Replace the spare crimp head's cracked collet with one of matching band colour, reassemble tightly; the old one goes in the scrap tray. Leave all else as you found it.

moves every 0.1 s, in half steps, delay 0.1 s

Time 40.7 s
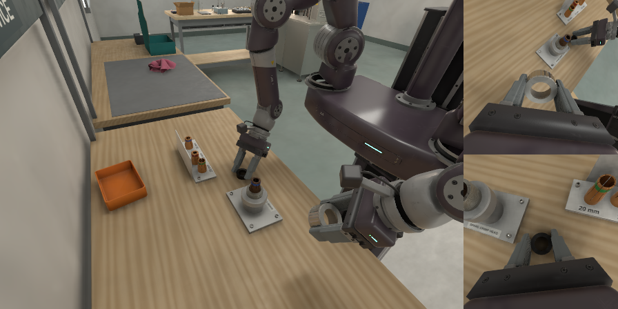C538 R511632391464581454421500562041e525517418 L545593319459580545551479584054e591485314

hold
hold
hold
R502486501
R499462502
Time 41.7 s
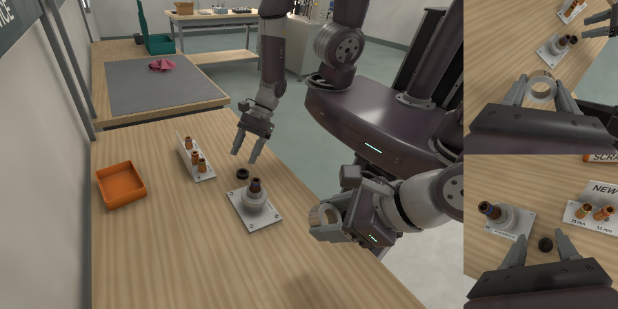C538 R512612389464581453420500560056e533498417 L545593319459580545551479584054e591485314

R518458420493470501500
R520474406492464503497
R523482398492462503500
R524496407492464503500
R520516430493472501500
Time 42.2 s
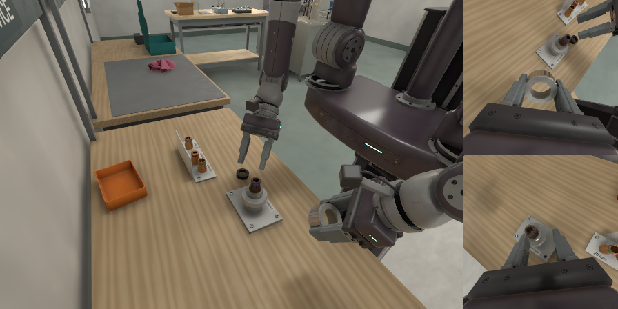C538 R517603366478577441406500535048e539490407 L545593319459580544551479584054e591485314

R514528456495482502500
R507534481
R504526497498498499497
R501512503498500499497
hold
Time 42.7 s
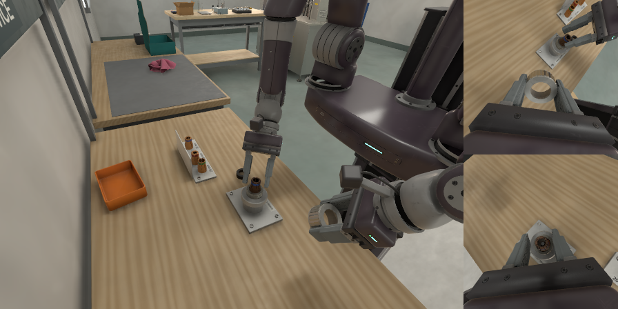C538 R519610357484576437403500525045e535497399 L545593319459580545551479584054e591485314

hold
hold
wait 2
R502498501500500500460
R502498501500500500460
R502498501500500500460
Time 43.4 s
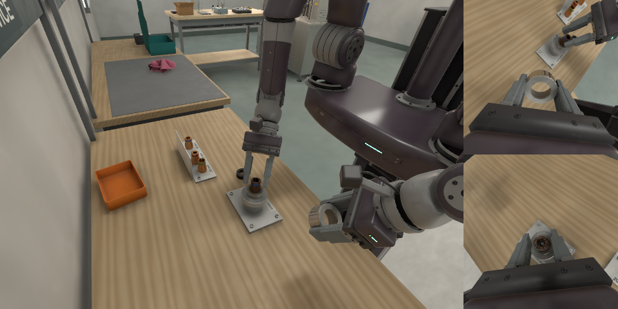C538 R519610358484575436403500525026e535498399 L545593319459580545551479584054e591485314

hold
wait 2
R502474501
R497450501
R479444503500504500500
R456452510500508500500
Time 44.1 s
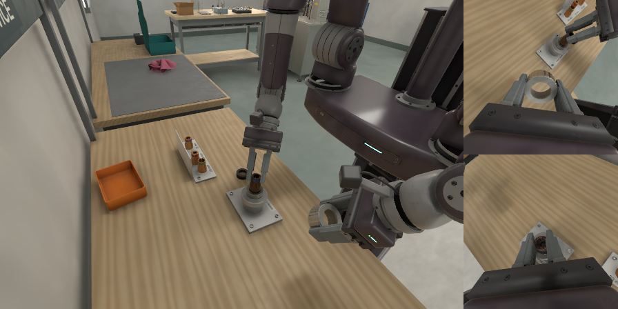C538 R518605358484576437403500525024e537493401 L545593319460580545551479584054e591485314

R423474514500512500500
R398496516499516502500
R388508518499518502500
R385508519500520500500
R387506520502520501500
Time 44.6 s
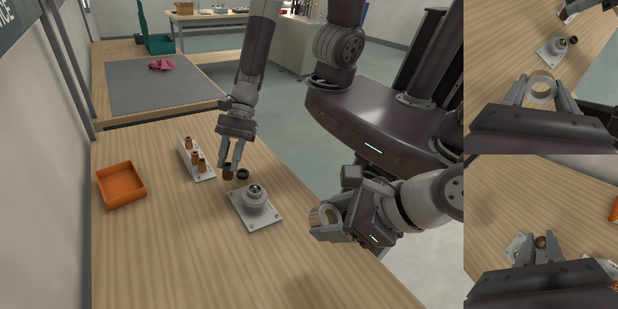C538 R497600361477575438407501536024e530491405 L545593319459580545551479584054e591485314

R387506520501520503500
R388506522501520503500
R386506522499520502500
R387506520499520502500
R387508520502520501500
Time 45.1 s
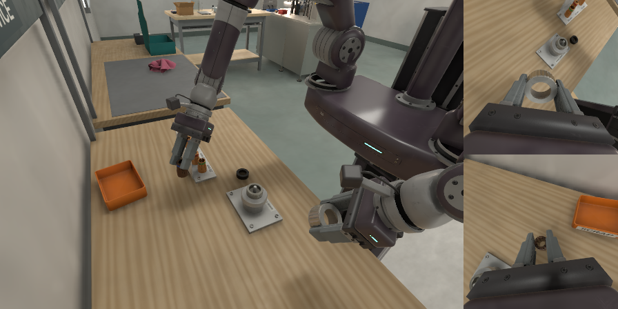C538 R466602366467576444414501552024e517498407 L545593319459580545551479584054e591485314

R390510519502520501500
R390512519499520502500
R394516519499520502500
R404520517501518503500
R425516513501514503500
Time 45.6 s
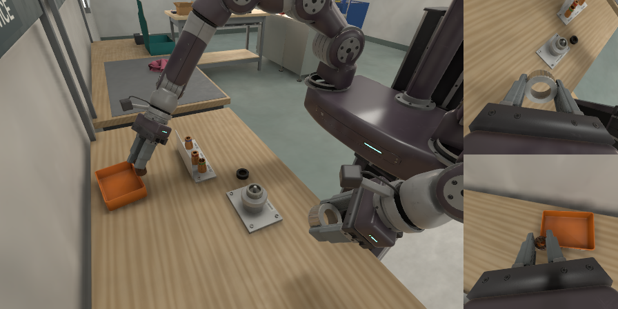C538 R435606370458576451425501566024e504510408 L545593319459580545551479584054e591485314

R449510509499510502500
R476502504
hold
hold
hold
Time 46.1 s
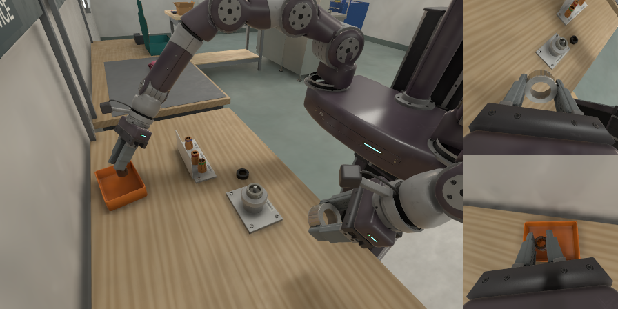C538 R423609373453576454430500571024e499517409 L545593319459580545551479584054e591485315

hold
hold
R508522497
R511546496500498500500
R508556497
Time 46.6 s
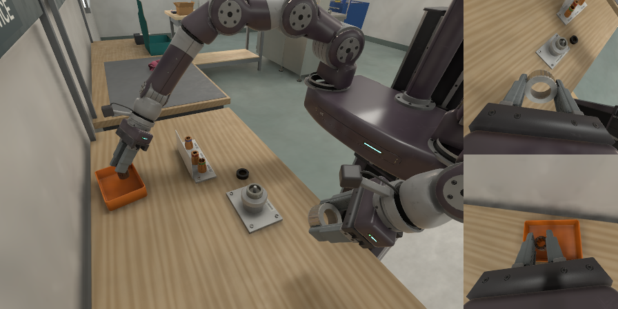C538 R424613372454576454430500571024e499519409 L545593319459580545551479584054e591485314

R504552500
R504540500
R504526502
hold
R504500502
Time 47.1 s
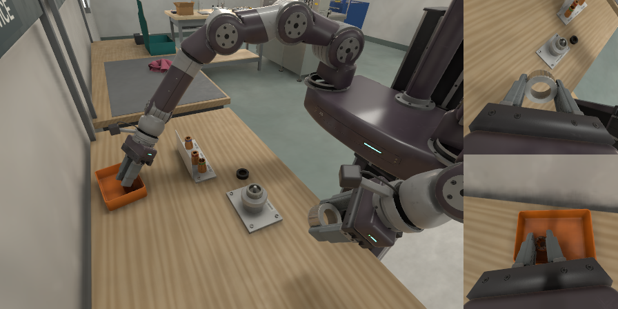C538 R424624372454576454429500571024e497530408 L545593319459580545551479584054e591485314

hold
hold
R503500499500500500515
hold
hold
hold
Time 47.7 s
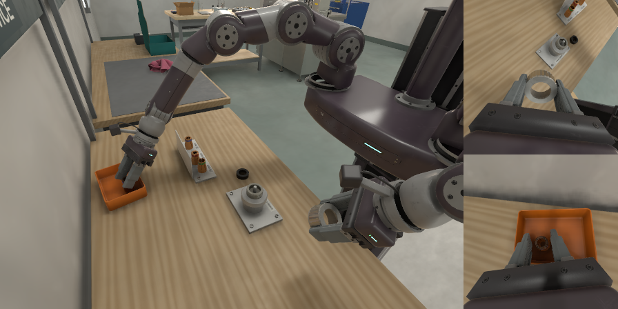C538 R424625372454576454429500571039e497530408 L545593319459580545551479584054e591485314

R502486501
R502466501
R504440502
R506418505
R516412518500502500500
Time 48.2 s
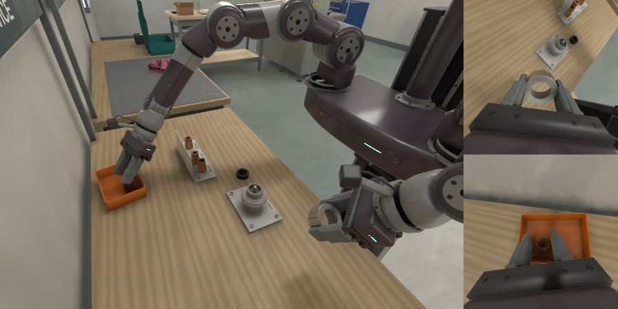C538 R424618372454576454429500571039e498524408 L545593319460580545551479584054e591485314

R532422539500508500500
R547446560501512498503
R557472576501516498500
R561492582501516498500
R565500583502516496500
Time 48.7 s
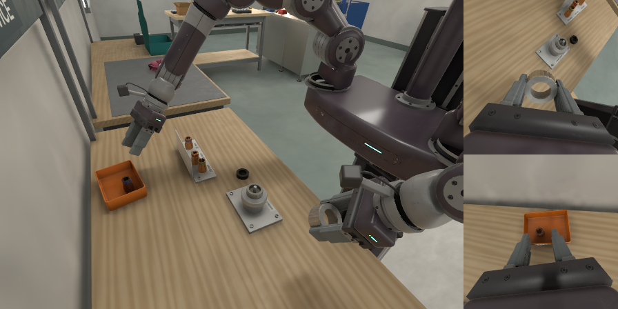C538 R433601384450576458436500577042e506505414 L545593319459580545551479584054e591485314

R565502583502516496500e527470537
R565504583502518496500e530474539 Le495498496
R565504583501518498503
R565504583501516498500
R564502585502516496500
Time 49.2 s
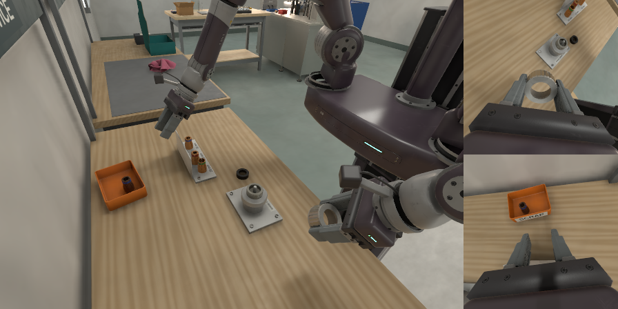C538 R450602407445577467448500586045e516498425 L545593319460580545551479584054e591484314

R564506585502518496500
R554522574501516498500
R536546555503512499500
R520556534503508499500
R507548514
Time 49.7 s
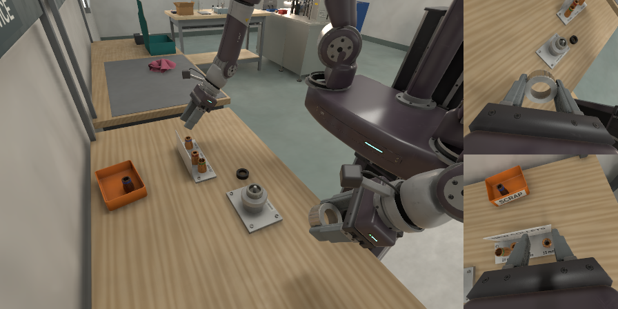C538 R464607427443578475461500592045e522498435 L545593319459580545551479584054e591484314

R501530503
R500510500
hold
hold
hold
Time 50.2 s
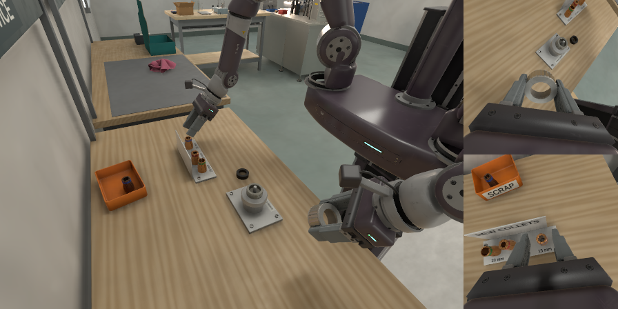C538 R464615428443578476462500592045e520505436 L545593319459580545551479584054e591484314

hold
R494510495500500500497
R485522491
R486528491
R493528497
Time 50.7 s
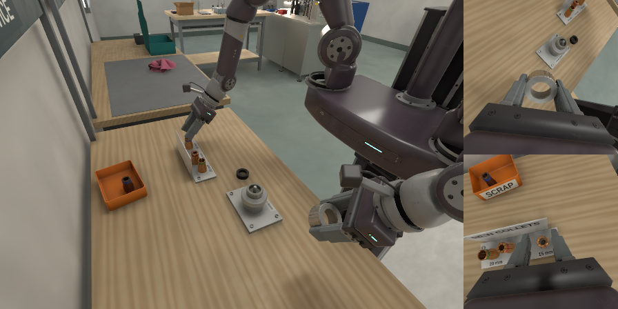C538 R462618427443579476462500592042e519507436 L545593319459580545551479584054e591484314

R500526500
R503522499
R504512500
hold
hold
